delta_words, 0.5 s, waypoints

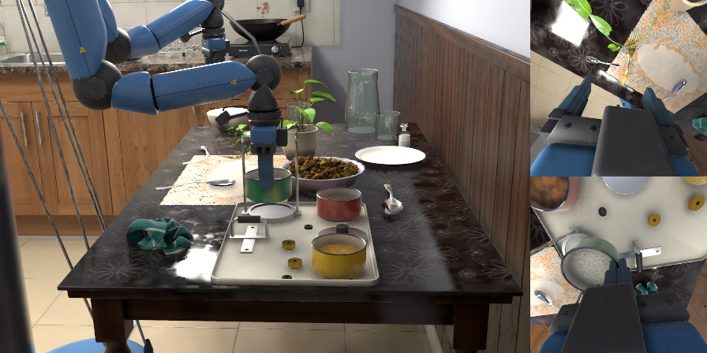R -9 409 1291, 1 100 0, -8 0 -100, 5. L -155 291 1921, 0 100 0, 32 0 -95, 94. Base. Camera 525, -1 29 96, 100 3 0

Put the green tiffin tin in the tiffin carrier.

R right 4 down 33 away 50 tipaway 0 close 5 L right 0 B500500500
